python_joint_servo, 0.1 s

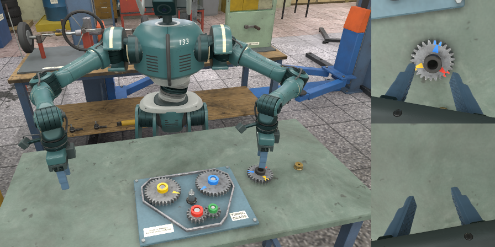R joints 76 43 -70 71 -103 96 102, 563 -316 962, 1 0 -100, -97 -23 -1, 56. L joints 59 57 -60 101 -105 97 118, 456 311 926, -1 1 -100, -98 18 1, 56. Torso joints 416. Base. Camera 1269 22 1572, -85 3 -52, 4 100 -1
right.servo_j([1.326, 0.753, -1.217, 1.243, -1.801, 1.678, 1.782])
right.gripper.move(0.056)
left.servo_j([1.031, 0.997, -1.042, 1.759, -1.840, 1.694, 2.060])
left.gripper.move(0.056)
torso.move(0.416)
base.move(0.000, 0.000, 0.000)

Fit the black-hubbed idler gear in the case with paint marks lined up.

right.servo_j([1.327, 0.753, -1.217, 1.242, -1.801, 1.678, 1.782])
left.servo_j([1.016, 0.999, -1.047, 1.755, -1.850, 1.676, 2.056])
